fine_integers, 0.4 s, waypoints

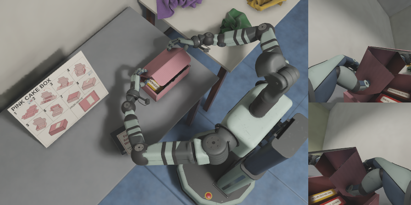R 561 -93 134, 5 90 -44, 77 25 59, 51, tips 14 7 105, 18 70 105, 3 71 105, -10 71 102. L 568 97 138, 2 -90 -44, -76 28 -59, 29, tips 12 -16 104, 18 -58 105, 3 -58 105, -10 -55 103. Base. Camera 42 614 1585, 25 -28 -93, -71 -70 2
56105,-9299,13426,-10366,-21277,-13580,5061,1423,739,10468,1792,7043,10489,330,7077,10528,-1045,7063,10222,56802,9740,13797,9934,-21372,13401,2894,1182,-1626,10419,1765,-5801,10540,339,-5758,10487,-1023,-5507,10267,0,0,0

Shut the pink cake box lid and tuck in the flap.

56093,-9289,12327,-10389,-21269,-13604,4866,1267,987,10469,1793,7024,10489,334,7083,10525,-1049,7079,10223,56750,9749,12238,9943,-21364,13394,2959,1284,-1490,10420,1761,-5671,10531,341,-5747,10529,-1114,-5379,10225,3,-6,0
